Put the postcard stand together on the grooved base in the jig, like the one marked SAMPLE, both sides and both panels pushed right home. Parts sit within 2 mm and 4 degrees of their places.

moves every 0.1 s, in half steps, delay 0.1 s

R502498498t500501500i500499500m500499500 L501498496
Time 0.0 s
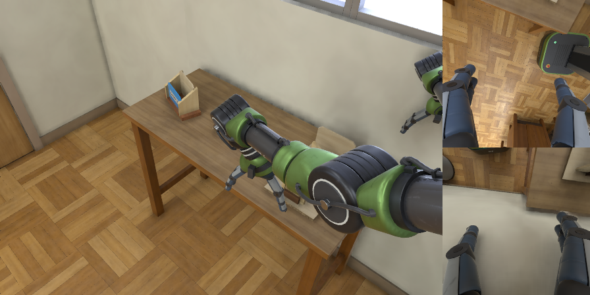C544 R669695470500600500413500550126t500425646i512574647m488574647e649631392 L526679395500600500587500450126t500575645i512426647m488426647e554600333

R494498493
R487496489502500502500
R470494478505502505500t500502501i500499501m500499501
R456490467506504509500t500508503i500494502m500494502
R439488456509504512500t500502500i500499500m500499500
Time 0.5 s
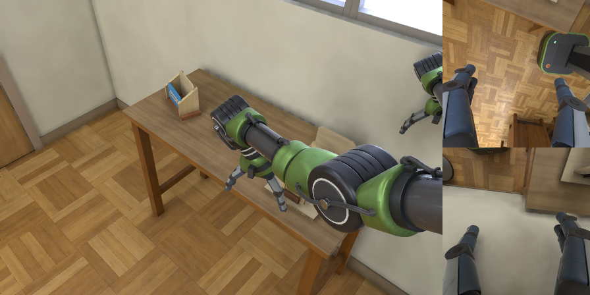C544 R667694468499600501414499550126t500426646i512573647m488573647e649632390 L526680395500600500587500450126t500575645i512426647m488426647e554600333

R427486451511504512500t500509503i500493502m500493502
R422486452513502513500t500499498i500500498m500500498
R420486454516502515500t500501499i500498499m500498499
R419486457518502516500t500499497
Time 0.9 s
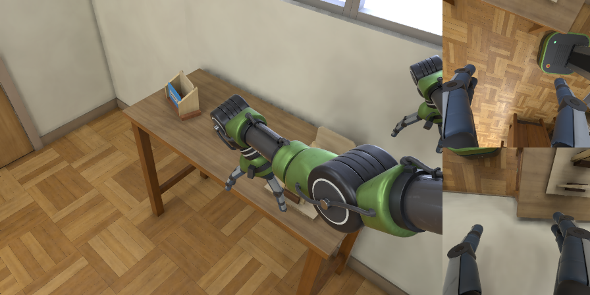C544 R655692461493599507415490552117t500433648i512567648m488567648e647634380 L526679395500600500587500450126t500575645i512426647m488426647e554599333

R418486455518502516500t500502499i500497499m500497499
R416484453516502517500t500503499i500496499m500496499
R415484451514502517500t500504500i500496500m500496500
R414484447514504517500t500504500i500495500m500495500
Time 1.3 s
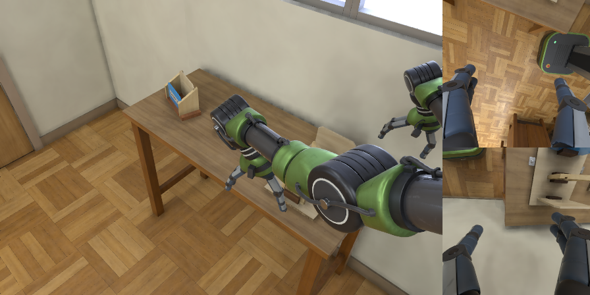C544 R641690454484597518417477551114t500434646i512564647m488564647e648635368 L526679395500600500587500450126t500575645i512426647m488426647e554599333

R416484445512506518500t500505500i500495500m500495500
R415484441510506518500t500505500i500495500m500495500
R417484439508506517500t500505500i500495500m500495500
R418486436506506517500t500505500i500495500m500495500
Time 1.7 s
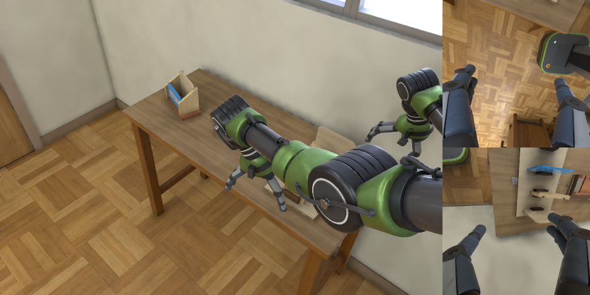C544 R626687446476594526421466551102t500440646i512559647m488559647e650635358 L526679395500600500587500450126t500575645i512426647m488426647e554599333

R420486434505506515500t500505500i500495500m500495500
R421486432503506514500t500505500i500495500m500495500
R425488429503506512500t500505500i500495500m500495500
R425488431503506514500t500505500i500495500m500495500
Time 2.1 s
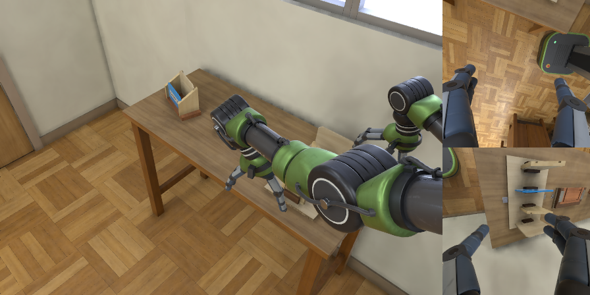C544 R611685435469590530427457553091t500445646i512553647m488553647e655634351 L526679395500600500587500450126t500575645i512426647m488426647e554599333

R424488435505504513500t500505500i500495500m500495500
R426488445507504515500t500505500i500495500m500495500
R434488453507502513500t500506500i500495500m500495500
R453492465506502509500t500513499i500490500m500490500
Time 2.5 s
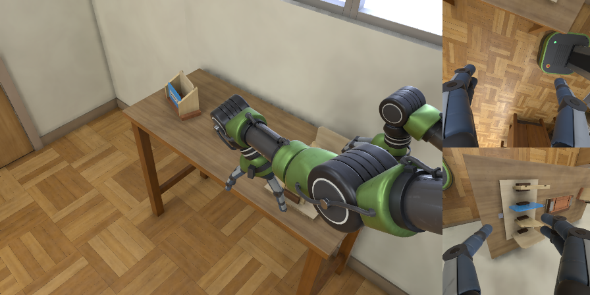C544 R598683424464587534432451554080t500451646i512548647m488548647e662633349 L526679395500600500587500450126t500575645i512426647m488426647e554599333

R470494478t500504500i500497500m500497500
R485496489501500504500t500497500i500501500m500501500
hold
R499498496500500502500t500496500
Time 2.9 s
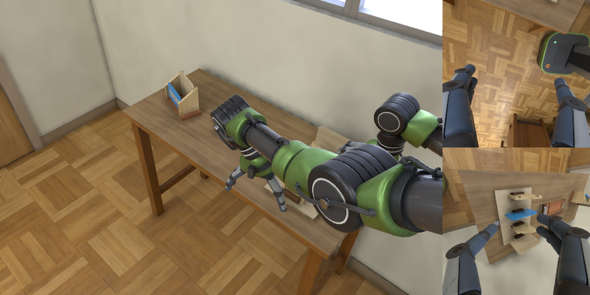C544 R591682420461585537434447553068t500458645i512542647m488542647e664632350 L526679395500600500587500450126t500575645i512426647m488426647e554599333

hold
hold
hold
hold
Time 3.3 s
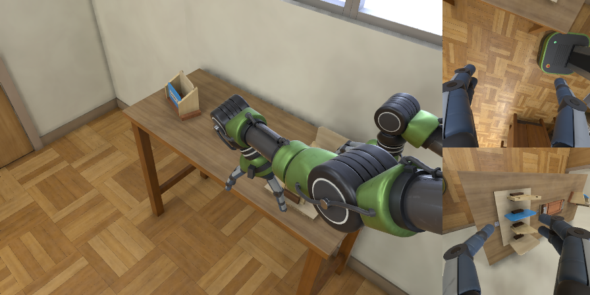C544 R591682420461584537435446553074t500454645i512545647m488545647e665632350 L526679395500600500587500450126t500575645i512426647m488426647e554599333

hold
R501498496
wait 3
B500501499
B503508496
B508521489
B514535481
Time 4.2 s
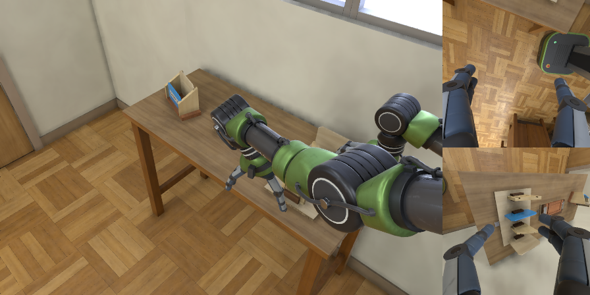C544 R591682419461584537435446554074t500454645i512545647m488545647e664632349 L526679395500600499586500450126t500575645i512426647m488426647e553599333

B518546475
B522554472
B523557471
B523556471
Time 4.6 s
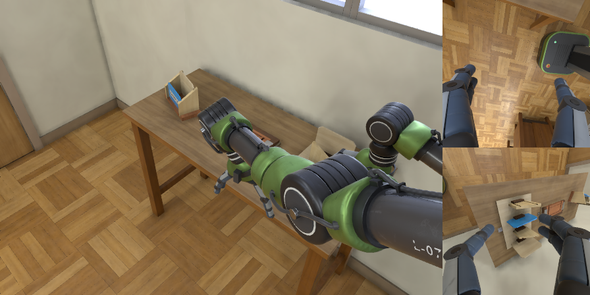C544 R583682410463584539439446558074t500454645i512545647m488545647e652632336 L516679390500600500583500444126t500575645i512426647m488426647e540599326

B521551472
B517543476
B512531483
B506517491
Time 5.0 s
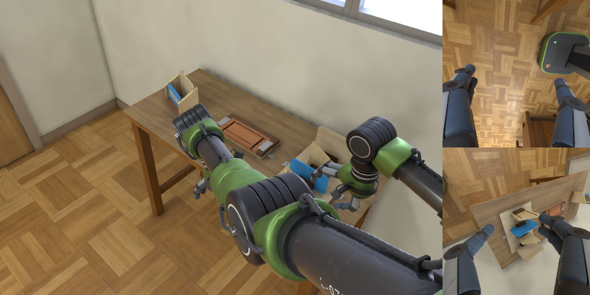C544 R572682400467584542443446563074t500454645i512545647m488545647e635632320 L504680385500600500578500438126t500575645i512426647m488426647e523599320

B503505497
B503501498
B506502497
B509504494
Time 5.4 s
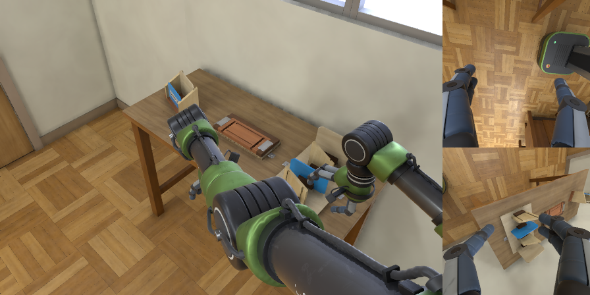C544 R571682398467584543445446564074t500454645i512545647m488545647e632632317 L502679385500600500577500436126t500575645i512426647m488426647e520600319

B513506492
B517508490
B520510488
B523511486
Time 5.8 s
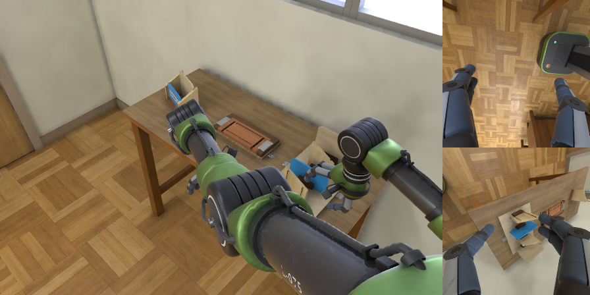C544 R568682401468584543446446565074t500454645i512545647m488545647e627632318 L499679389500600500576500435126t500575645i512426647m488426647e515599323

B526512484
B529513482
B532514480
B535515479
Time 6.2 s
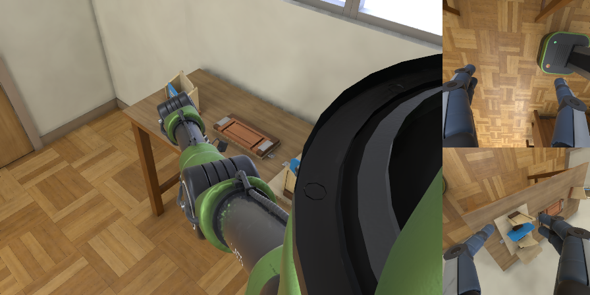C544 R562682405470584545449446567074t500454645i512545647m488545647e617632320 L493679396500600500572500431126t500575645i512426647m488426647e505599329

B538517477
B541518476
B544519474
B546520472
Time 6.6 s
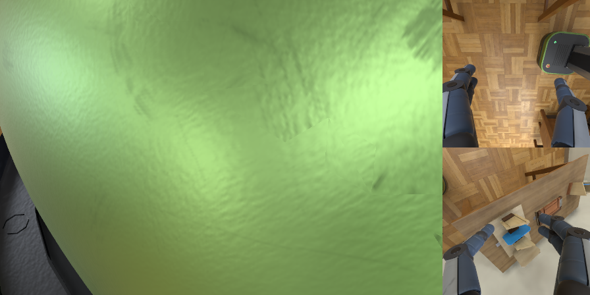C544 R554682412473584547454446570074t500454645i512545647m488545647e603632323 L484679408500600500568500426126t500575645i512426647m488426647e492599340

B548522470
B550522470
B552523469
B554523467
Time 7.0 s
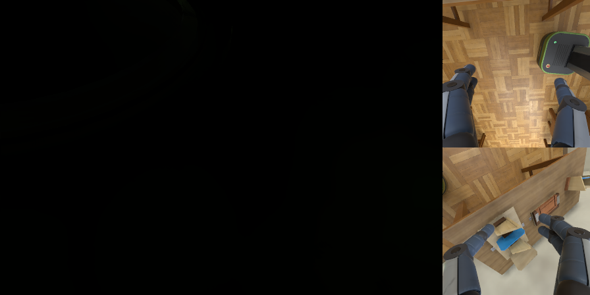C544 R544682421477584549460446574074t500454645i512545647m488545647e586632329 L474679423500600500561500421126t500575645i512426647m488426647e477599355

B556524466
B558525465
B559526464
B561526463
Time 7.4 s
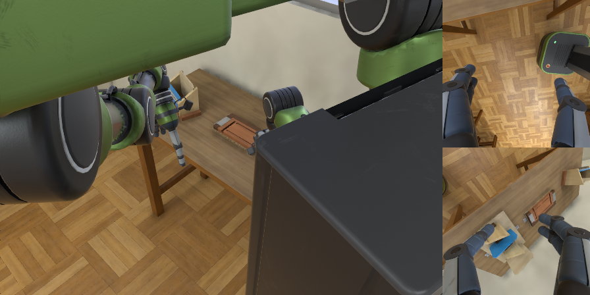C544 R534682434482584551467446578074t500454645i512545647m488545647e566632338 L465679442500600500553500415126t500575645i512426647m488426647e461599375

B562526463
B562527462
B563527462
B564527462
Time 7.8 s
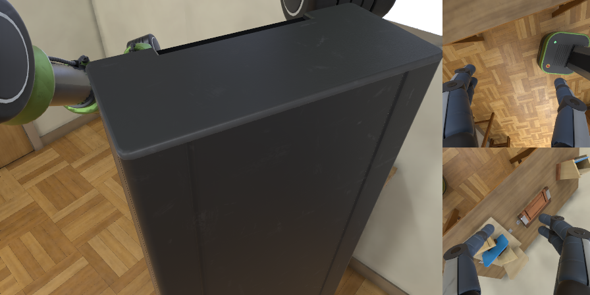C544 R524682448488584552476446581074t500454645i512545647m488545647e546632349 L456679464500600500544500410126t500575645i512426647m488426647e445599397

B564527462
B563527461
B564527461
B564527462
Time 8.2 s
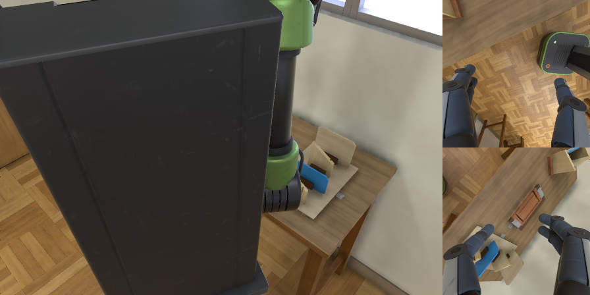C544 R516682464494584553485446583074t500454645i512545647m488545647e526632363 L450679488500600500533500406126t500575645i512426647m488426647e431599423

B563527462
B562527462
B562527462
B561527463
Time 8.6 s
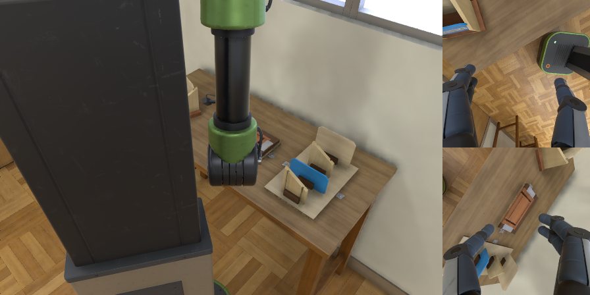C544 R509682481500584554495446584074t500454645i512545647m488545647e509632380 L447679512500600500522500403126t500575645i512426647m488426647e421599449

B560526464
B558525465
B557524466
B555524467
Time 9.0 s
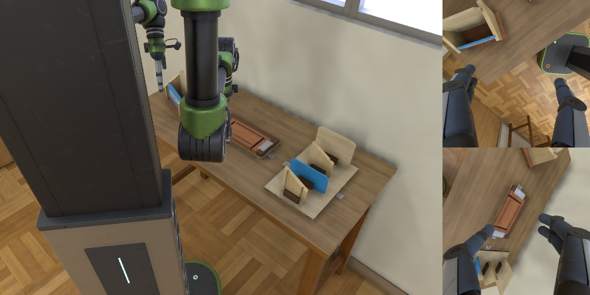C544 R505682498506584553504446584074t500454645i512545647m488545647e493632397 L446679535500600500512500401126t500575645i512426647m488426647e413599476

B554523467
B551522468
B549521470
B547521472
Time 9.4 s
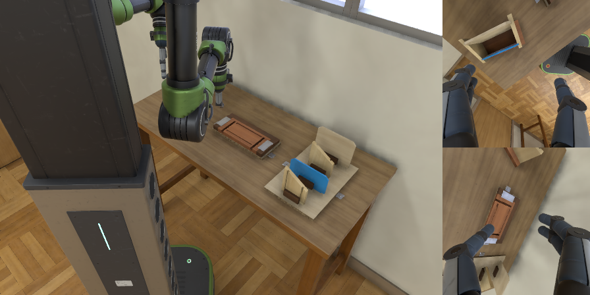C544 R503682513511584553512446584074t500454645i512545647m488545647e481632414 L448679556500600500502500400126t500575645i512426647m488426647e410599500

B545520473
B542519475
B539517476
B537516478
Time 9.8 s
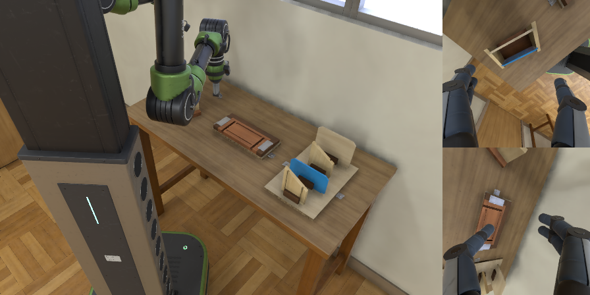C544 R502682526515584552518446582074t500454645i512545647m488545647e472632428 L450680573500600500494500400126t500575645i512426647m488426647e408599520

B534515479
B531514481
B527512483
B524511485
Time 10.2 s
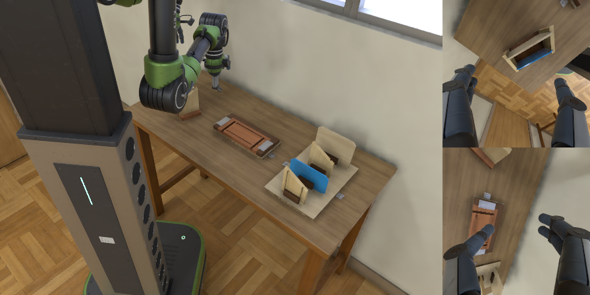C544 R502682536518584550523446581074t500454645i512545647m488545647e467632440 L454680586500600500488500401126t500575645i512426647m488426647e408599536

B521510487
B518509489
B515507491
B511505493
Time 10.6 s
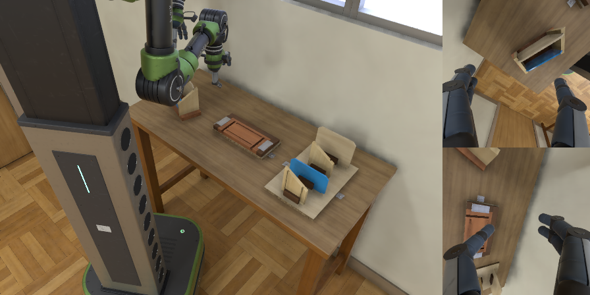C544 R502682542520584550527446580074t500454645i512545647m488545647e463632448 L456680594500600500484500401126t500575645i512426647m488426647e408600545

B508503495
B505502498
hold
hold
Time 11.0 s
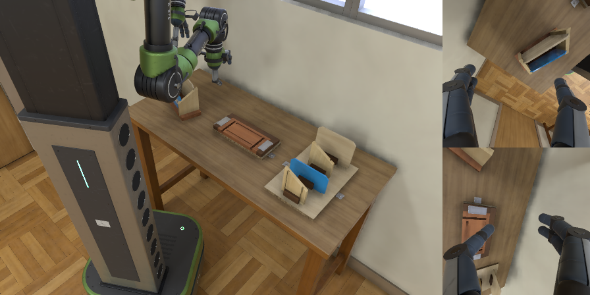C544 R502682545521584549528446580074t500454645i512545647m488545647e462632451 L457680598500600500483500402126t500575645i512426647m488426647e408600550

hold
R506500492498502500500
R515502484496502501500t500501500i500499500m500499500
R534506470492506502500t500504500i500497500m500497500
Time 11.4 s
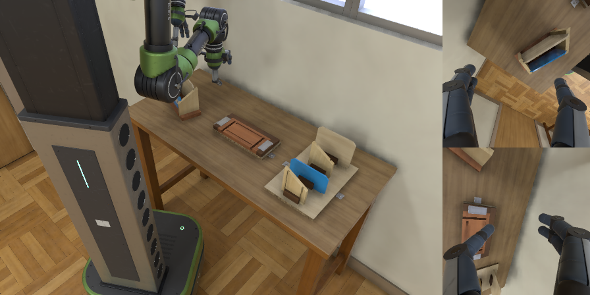C544 R503682544521584549528446580074t500454645i512545647m488545647e462632451 L457679597500600500483500402126t500575645i512426647m488426647e408599550

R551510454490508500500t500503500
R572512437486512501500t500506500i500495500m500495500
R587516423485514499500t500502500i500497500m500497500
R596518415483514498500t500505500i500496500m500496500
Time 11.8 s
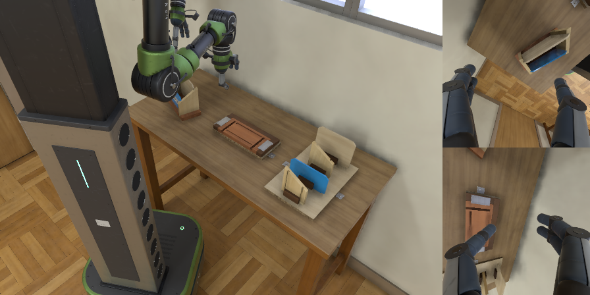C544 R511684538522587544532451581068t500457645i512542647m488542647e459632453 L457679598500600500483500402126t500575645i512426647m488426647e408599550

R599520412483514496500t500502500
R600518414483514496500t500505500i500497500m500497500
R600518414481516496500t500502500
R600518414479516497500t500505500i500497500m500497500
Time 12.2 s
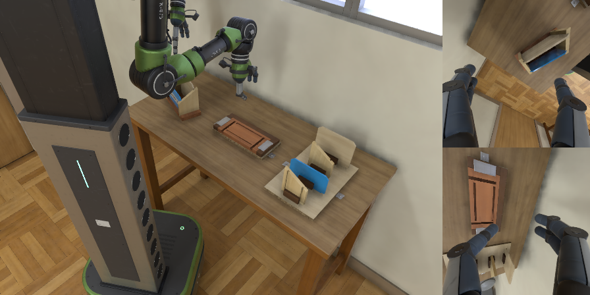C544 R528687523526591534538458583060t500461646i512538647m488538647e457633460 L457679597500600500483500402126t500575645i512426647m488426647e408599550

R602518414479516499500t500502500i500497500m500497500
R602518414477516499500t500505500i500496500m500496500
R601518412476516501500t500502500
R602518414474516504500t500504500i500497500m500497500
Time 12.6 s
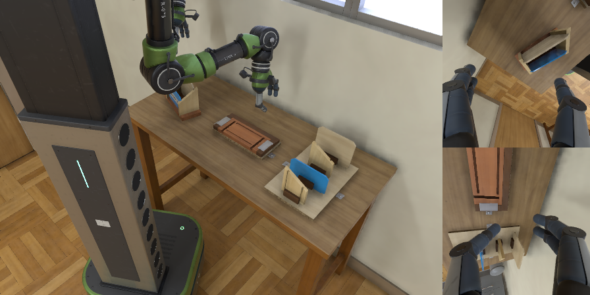C544 R545691508528594521545468583054t500465646i512535647m488535647e463635468 L457679598500600500483500402126t500575645i512426647m488426647e408599550

R602518414475518506500t500509498i500493499m500493499
R604518415475518506500t500502500i500498500m500498500
R604518413475520508500t500507498i500494499m500494499
R604516413476520510500t500498501i500499501m500499501
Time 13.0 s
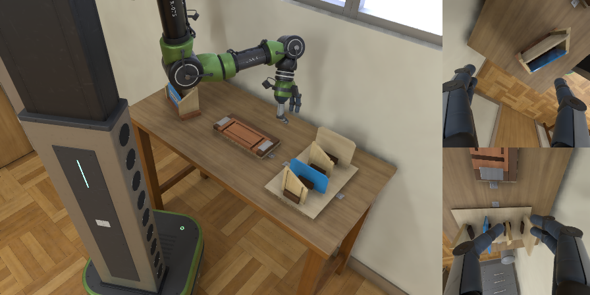C544 R563695493526596505554481582042t500472645i512530646m488530646e477635475 L457679598500600500483500402126t500575645i512426647m488426647e408599550

R600518416476520510500t500499500i500498500m500498500
R592528424479518507500t500501500i500499500m500499500
R576542436482514504500t500499500i500499500m500499500
R548550457488508501500
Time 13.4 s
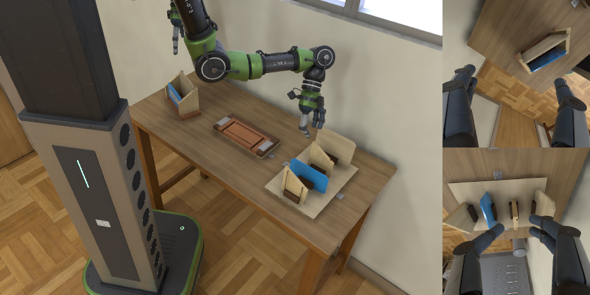C544 R580699479520597489564496577040t500471645i512529646m488529646e497631479 L457679598500600500483500402126t500575645i512426647m488426647e408599550

R522552479t500499501
R505540493
R498526498
hold
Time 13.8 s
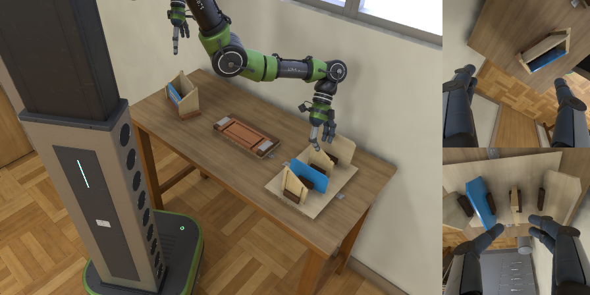C544 R587708473519597483567500574040t500471645i512528646m488528646e506628480 L457679598500600500483500402126t500575645i512426647m488426647e408600550

hold
R500498500
hold
hold
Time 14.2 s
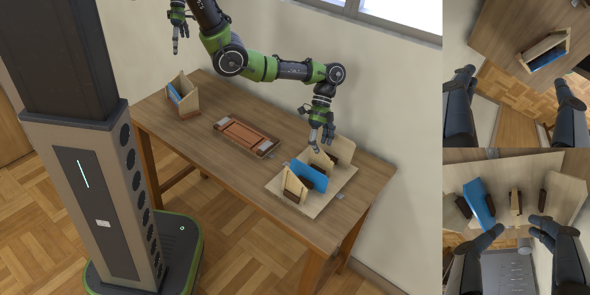C544 R587709473519597483567500574040t500471646i512528646m488528646e507628480 L457679598500600500483500402126t500575645i512426647m488426647e408600550

R499508496t500501500
R501518496t500505499i500497500m500497500
R505532493502500498500t500504500
R506538490503500497500t500505499i500496500m500496500
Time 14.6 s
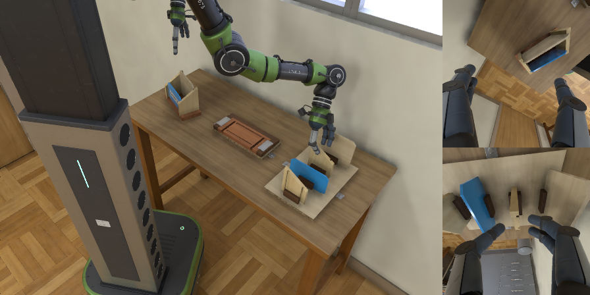C544 R587711473519597483567500575037t500473645i512527646m488527646e508627480 L457679598500600500483500402126t500575645i512426647m488426647e408600550

R508544490t500512497i500491498m500491498
R508544490503500497500t500504500i500495500m500495500
R508544490t500502501i500496500m500496500
R506538492t500497502i500500501m500500501
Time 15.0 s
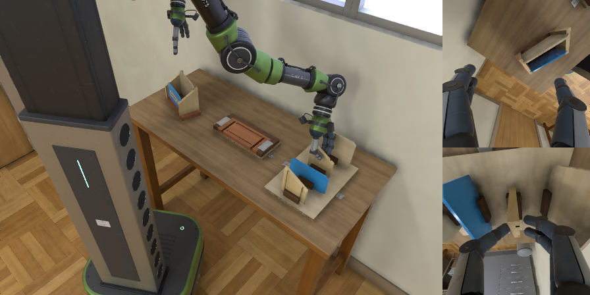C544 R589719472520597485567498574022t500481644i512520646m488520646e513625480 L457679598500600500483500402126t500575645i512426647m488426647e408600550

R505528493502498498500t500505498i500496499m500496499
R501516496t500501500i500498500m500498500
Rt500505498i500496499m500496499
Rt500509497i500493498m500493498
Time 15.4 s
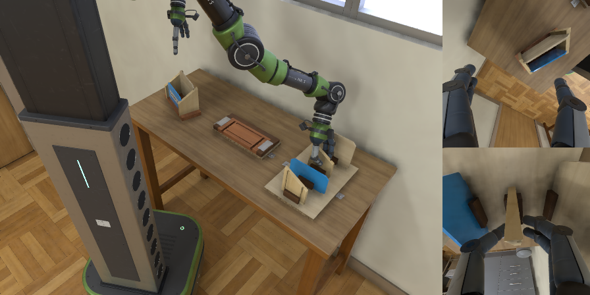C544 R590724471521597485566497575019t500482644i512518646m488518646e518622480 L457680598500600500483500402126t500575645i512426647m488426647e408600550

Rt500501500i500499500m500499500
Rt500503499i500497499m500497499
Rt500509497i500493498m500493498
Rt500519491i500485494m500485494
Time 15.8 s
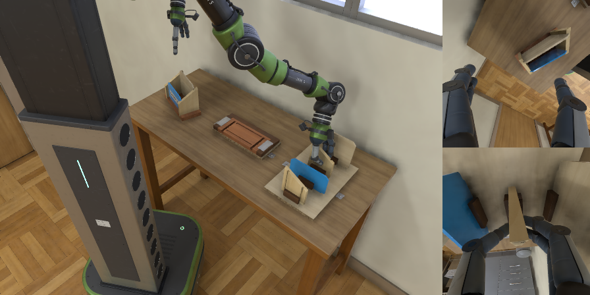C544 R590724471522597485566496575011t500486643i512514645m488514645e518622480 L457679598500600500483500402126t500575645i512426647m488426647e408600550

hold
Rt500517492i500486495m500486495
R498490498t500517492
R498482498
R500466498i500486494m500486494
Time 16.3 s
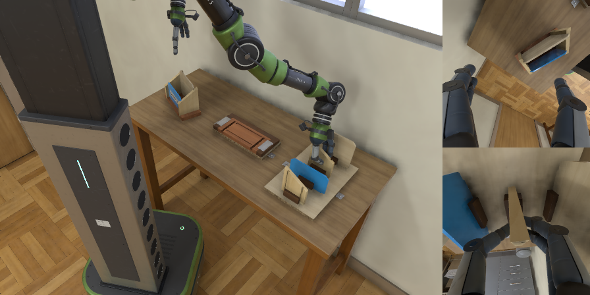C544 R590724471522597486566496575006t500489643i512512645m488512645e518622480 L457679598500600500483500402126t500575645i512426647m488426647e408600550

R498452498
R498448498
R496454499
R498468498
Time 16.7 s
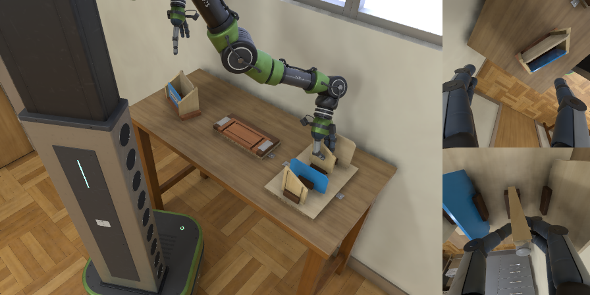C544 R590718471522597486566496575006t500489643i512512645m488512645e512625479 L457679598500600500483500402126t500575645i512426647m488426647e408600550

R498480498
hold
hold
hold
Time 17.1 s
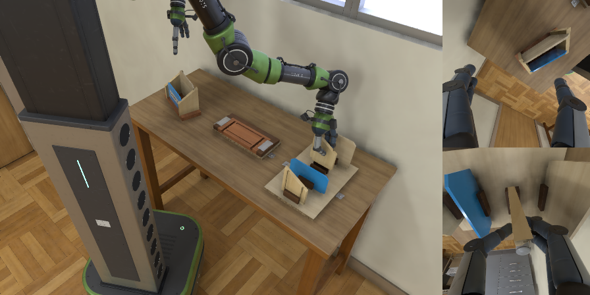C544 R590713471522597486566496575006t500489643i512512645m488512645e510626479 L457679598500600500483500402126t500575645i512426647m488426647e408599550

R491496504500504500500
R480496513500510500500
R462496531500518500500
R445496547500526498500
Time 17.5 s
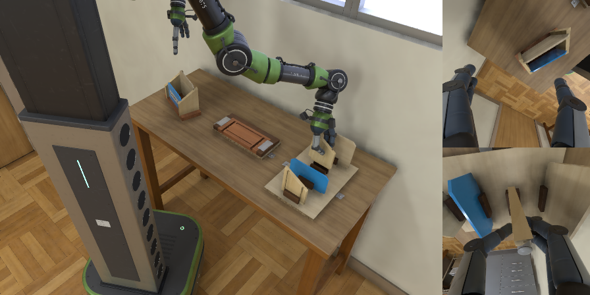C544 R588713472521597485568497573006t500489643i512512645m488512645e510627479 L457679598500600500483500402126t500575645i512426647m488426647e408600550

R426496562500534498500
R411496571499540496500
R405496570503542493500
R403496563506540488500
